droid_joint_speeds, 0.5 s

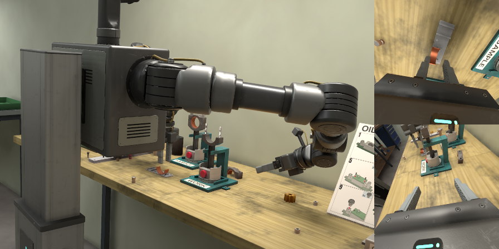R joints 87 50 -115 89 -17 48 -126, 538 -203 980, -9 89 -45, 99 10 0, 84. L joints 100 27 -117 127 -67 -8 106, 412 199 922, 3 1 -100, 98 18 3, 33. Torso joints 773. Base. Camera -503 -1024 1343, 63 76 -18, 77 -63 6

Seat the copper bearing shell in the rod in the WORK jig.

[0.00, 0.00, 0.00, 0.00, 0.00, 0.00, 0.00, 0.23, -0.02, 0.01, 0.00, -0.03, 0.02, 0.04, -0.08, 0.70, 0.000, 0.000, 0.000, 0.000]
